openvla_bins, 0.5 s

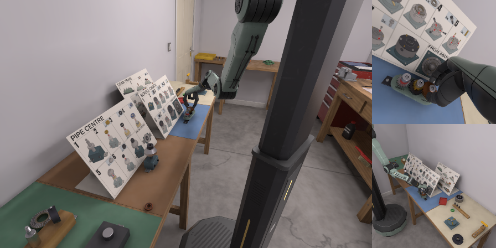R 33 -134 1411, -6 86 51, -89 -28 35, 30, tips 19 32 148, 31 80 150, 8 81 149, -13 48 80. Base. Camera 654, 3 -87 -49

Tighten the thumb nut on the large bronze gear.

129 131 129 131 48 83 67 128 128 128 128 128 128 128 128 128 128 128 128 128 128 128
